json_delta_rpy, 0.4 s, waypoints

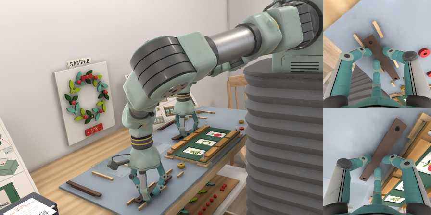R 503 -4 25, 0 0 -100, -98 18 0, 26, tips 0 -23 146, 17 12 146, -17 12 145. L 359 431 25, -1 0 -100, 100 0 -1, 26, tips 0 23 147, 16 -12 145, -16 -11 145. Base. Camera -139 964 492, 59 -75 -28, -80 -59 -9

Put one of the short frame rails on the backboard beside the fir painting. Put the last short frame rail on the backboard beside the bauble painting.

{"right": {"position": {"x": 0.1, "y": 0.5, "z": 5.6}, "grip": 0.07, "thumb": {"thumb_x": 0.0, "thumb_y": 5.8, "thumb_z": -2.1}, "index": {"index_x": -4.4, "index_y": -4.3, "index_z": -2.1}, "middle": {"middle_x": 3.3, "middle_y": -3.9, "middle_z": -1.0}}, "left": {"position": {"x": 4.5, "y": -25.8, "z": 49.6}, "rotation": {"roll": -0.5, "pitch": -0.2, "yaw": -10.0}, "grip": 0.07, "thumb": {"thumb_x": 0.0, "thumb_y": -7.6, "thumb_z": -1.9}, "index": {"index_x": -4.2, "index_y": 4.6, "index_z": -1.7}, "middle": {"middle_x": 3.6, "middle_y": 3.9, "middle_z": -0.9}}, "base": {"forward": 0.1, "left": 0.1, "turn_left": 0.0}}
